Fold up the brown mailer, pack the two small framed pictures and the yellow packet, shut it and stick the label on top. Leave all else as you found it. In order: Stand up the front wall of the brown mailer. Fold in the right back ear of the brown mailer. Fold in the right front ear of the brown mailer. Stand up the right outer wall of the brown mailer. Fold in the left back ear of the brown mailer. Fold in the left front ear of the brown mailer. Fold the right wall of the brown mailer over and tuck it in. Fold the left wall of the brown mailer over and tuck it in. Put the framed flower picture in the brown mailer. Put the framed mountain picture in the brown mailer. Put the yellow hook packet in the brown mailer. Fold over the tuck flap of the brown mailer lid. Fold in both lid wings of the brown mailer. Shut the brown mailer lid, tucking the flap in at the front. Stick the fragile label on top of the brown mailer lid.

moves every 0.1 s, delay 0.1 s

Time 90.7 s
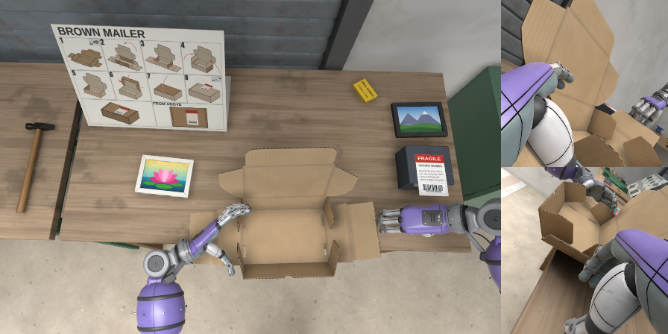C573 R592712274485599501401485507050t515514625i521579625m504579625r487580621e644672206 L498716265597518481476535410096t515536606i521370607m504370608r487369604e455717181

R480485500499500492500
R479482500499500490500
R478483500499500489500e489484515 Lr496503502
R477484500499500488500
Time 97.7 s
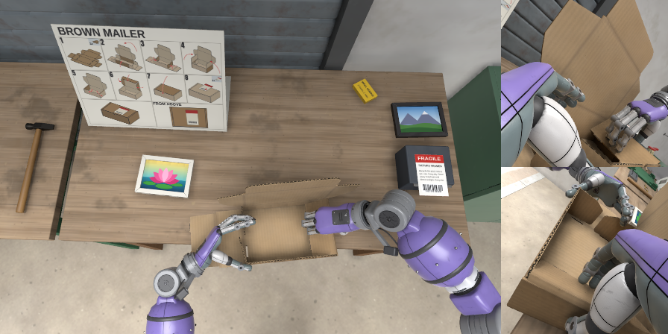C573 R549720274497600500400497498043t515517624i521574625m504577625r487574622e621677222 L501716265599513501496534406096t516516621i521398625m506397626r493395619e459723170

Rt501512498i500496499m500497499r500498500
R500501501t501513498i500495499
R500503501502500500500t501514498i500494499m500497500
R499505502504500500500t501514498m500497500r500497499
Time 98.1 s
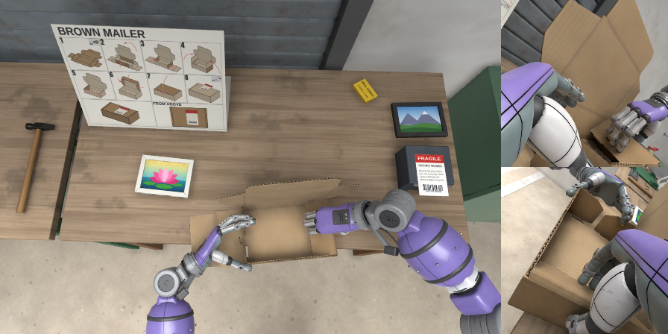C573 R550721275497600500400497498038t515520624i521572625m504575624r488573622e621677222 L501716265599512501496534406096t516516621i521398625m506397626r493395619e459723170

R500506502505500501500t501515497i500494499m500497500
R500507502505500501500t501516497i500494499m500497500
R499508502504500500500t501517497i499493499m500497500r500499500
R499507502504500500500t501517496i499493499m500497499r500499500
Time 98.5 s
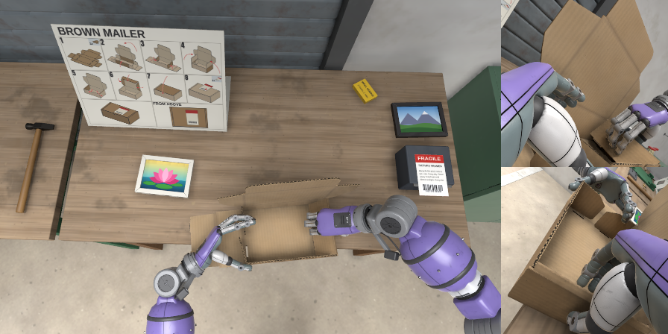C573 R551722275497600507400497498031t515524624i521568624m504571624r488570621e623678220 L501716265599513501496534406096t516516621i521398625m506397626r493395619e459723170

R499506502505500501500t501519496i499494499m500496499
R499504501506500501500t501519495i500494499r500499500
R500503501506500501500i500494499m500497500r500499500e508499495
R499503500506499501500t500515496i500494499m500497500
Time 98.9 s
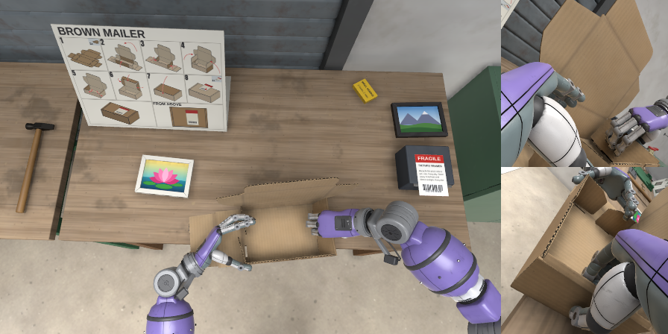C573 R551724276497599515400497498021t515530623i521564624m504567624r488569621e625679218 L501716265599513501496534406096t516516621i521398625m506397626r493395619e459723170

R499503500506499500500i500494498r500499500
R500503500506500500500t500513497i500493498m500497500r500499500
R500503500506500501500t501513497
R500503500506500501500r500499500
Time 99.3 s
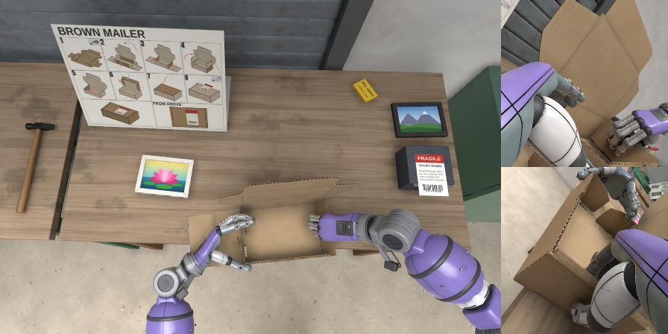C573 R552724276497597524400497498014t515533622i521562624m504564624r488568621e629679216 L501716265599513501496534406096t516516621i521398625m505397626r493395619e459722170

R501503501506500500500t501513496i500492498m500498499r500499500
R501503501506500500500i500491498m500497499
R502504501506500500500m500496499r500499500
R502504501506500500500
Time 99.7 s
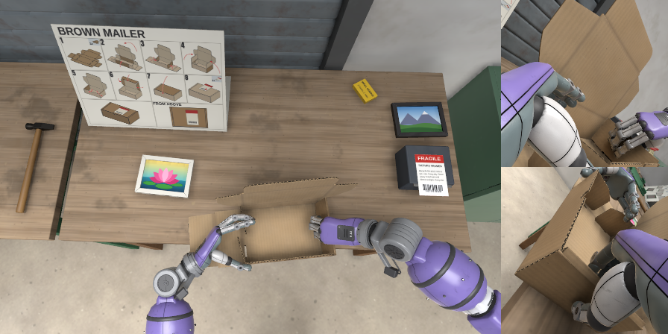C573 R552724276496594533400497497012t515535622i521562624m504564624r488567621e631680214 L501716265599513501496534406096t516516621i521398625m505397626r493395619e459722170

Ri499490497r500499500
R502504502
hold
hold
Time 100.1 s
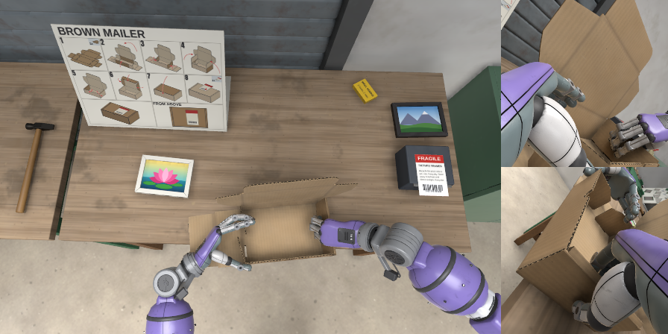C573 R553724276496593537400497497011t515536622i521562624m504563624r488566621e633680212 L501716265599512501496534406096t516516621i521398625m505397626r493395619e459722170

R502503502501500500500
R502503502502500500500
R502504502502500499500t500511497m500496498r500499500
R502504502502500499500
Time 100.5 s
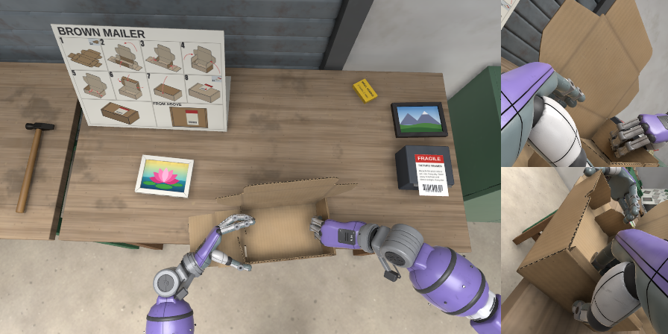C573 R553724276495592539400496497011t515536622i521562624m504563624r488566621e633680212 L501716265599512501496534406096t516516621i521398625m505397626r493395619e459722170

hold
hold
hold
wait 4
R503505502505499502500
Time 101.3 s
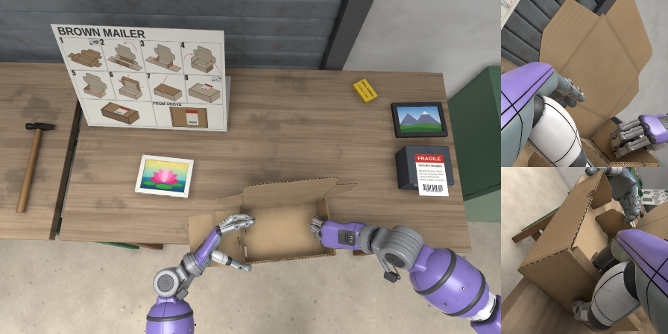C573 R553724276496592540400497497011t514536622i521562624m504563624r488565621e634680212 L501716265599512501496534406096t516516621i521398625m505397626r493395619e459722170

R503506501510498504500
R503507501511497505500
R503508501512497505500t501510497i500490497m501495498r500499500
R503509502512497505500
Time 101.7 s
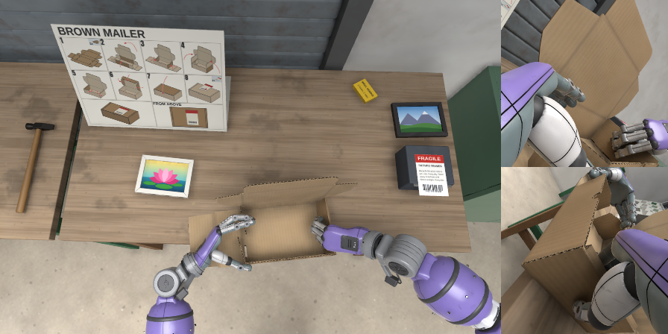C573 R553725276488585552401491492010t514537622i521562624m504563624r488565621e637683208 L501716265599512501497534406096t516516621i521398625m505397626r493395619e459722170

R503509502511497505500
R503510502506498503500
R502511502502499501500
R502511502501499500500t503509498i499490497r500499500
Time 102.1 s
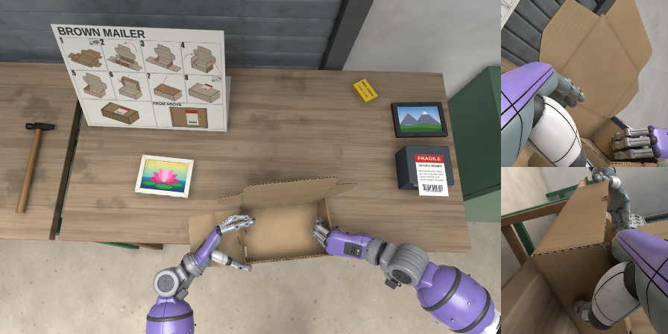C573 R553726276481576562402485487009t513537622i521561624m504562623r488564621e640685202 L501716265599512501497534406096t516516621i521398625m505397626r493395619e459722170

R502512502500499500500
R502513502500499501500
R502512502t505509497
R502512502t505513495i500493498m500499500r500499500
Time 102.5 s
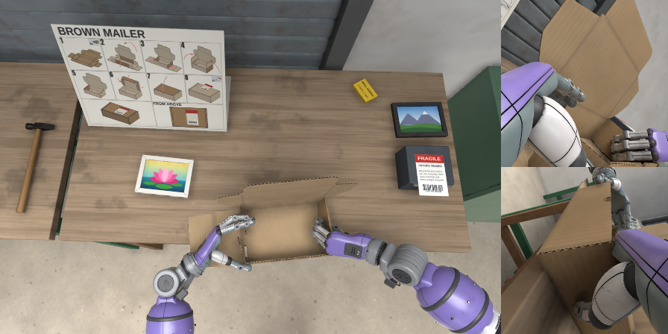C573 R553727276478575563402483486009t512536623i521561624m504561623r488563621e640686202 L501716265599512501497534406096t516516621i521398625m505397626r493395619e459722170

hold
hold
R502509502499500498500t506522491i499487495m500495499r500498500
R501506502497500498500t507528487i499483493m500493498r500497499
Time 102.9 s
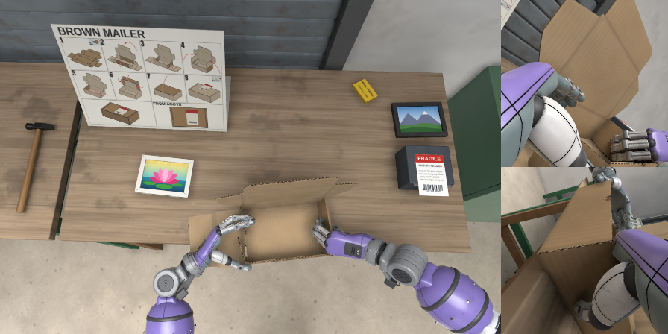C573 R553727276479575562402484486009t512537622i521561624m504562623r488563621e640687202 L501716265599512501497534406096t516515621i521398625m505397626r493395619e459722170

R501504502497501498500t507529487i499482493m500492498r500496499
R501501502497501497500t507528486i499482493m500492497
R500499502497502497500t507528486i499481493m500491497
R500498502497502498500
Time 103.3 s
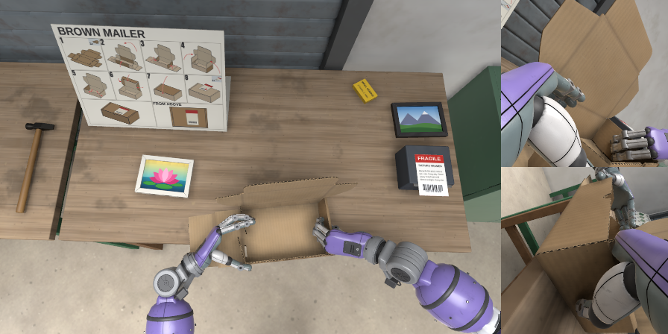C573 R553727276483579559401488489006t512540622i520560624m504561624r487562621e639685203 L501716265599512501496534406096t516516621i521398625m505397626r493395619e459722170

R500497501r501496499
hold
hold
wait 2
R501503501501496505500
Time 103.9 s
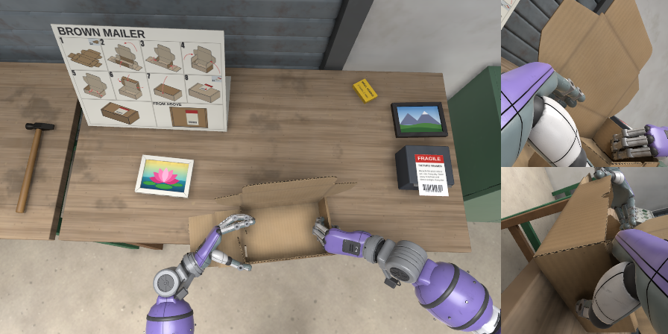C573 R553726276485580558401489490006t512539622i519559625m504561624r488562621e639685204 L501716265599512501497534406096t516516621i521398625m505397626r493395619e459722170

R502505501502492510500
R503506501502491512500
R502506501502491512500
R502508501503491512500
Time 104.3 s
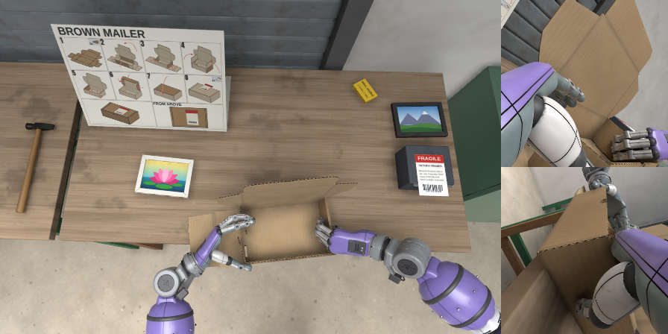C573 R554727276470576558405477480005t512540622i519559625m504561624r488562621e639688201 L501716265599513501496534406096t516516621i521398625m505397626r493395619e459722170

R503511501504491512500e490522492
R502514500503492509500e491518494 Lr494505502
R501517499
R501518498502496500500
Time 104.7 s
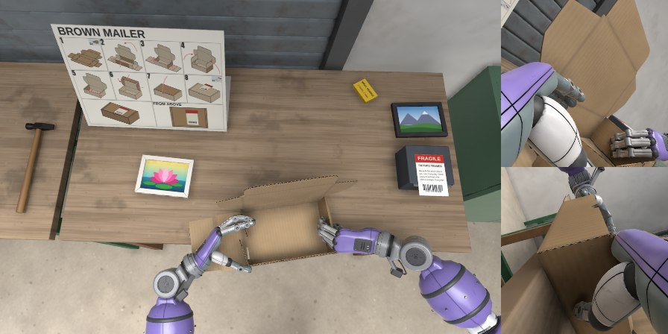C573 R553727277458570557409467474007t512535623i519557623m504558624r488561621e638692199 L501716264599512501496534406096t517517621i521398625m505397626r493399620e459722170

R500519497499500497500
R498519497498502496500
R496519497499503496500
R495518497503503494500
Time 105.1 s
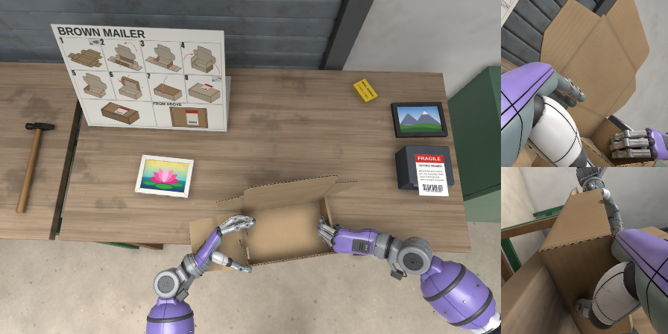C573 R554727277467574558406474479003t511540621i519557624m504560624r488562621e639688201 L501716264599512501496534406096t517517621i521398625m505397626r493398620e459722170

R494518497503504492500
R495518497502503494500
hold
R496518498 Lt498498501
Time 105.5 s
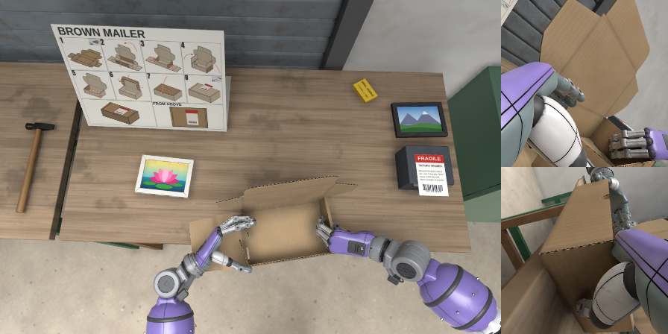C573 R554727277476575561403481484003t511540622i519557624m504560624r488562621e640685202 L501716265599513500496534406096t517517621i521398625m505397626r494398620e459722170

hold
R496518498501500499500
R497518498501497502500
R498517498501494504500
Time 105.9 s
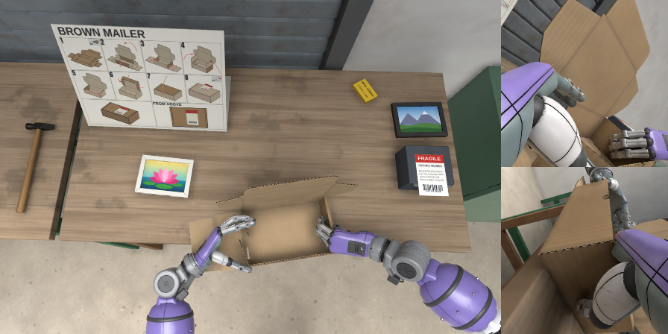C573 R554727277474575561403480484003t511540622i519557624m504559624r488562621e640685202 L501715265599513500496534406096t517517621i521398625m505397626r493398620e459722170

R498516498501493506500
R499516499501492508500
R499515499502490509500
R499515499502490509500
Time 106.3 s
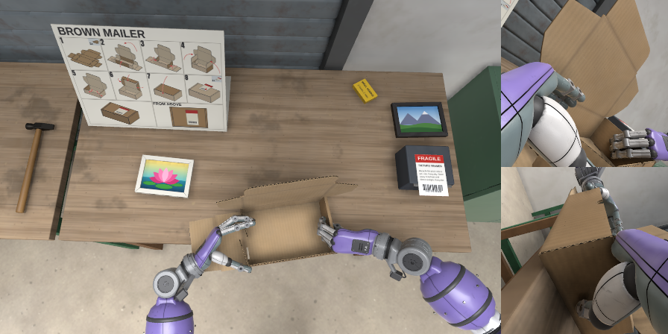C573 R554727277463573558407471477004t511538622i519556624m504558623r488561621e639689201 L501715264599512500496534406096t517517621i521398625m505397626r493398620e459722170

R500517499502492507500
R501520499502493504500
R499521498500496500500
R499522497498499497500e498504499
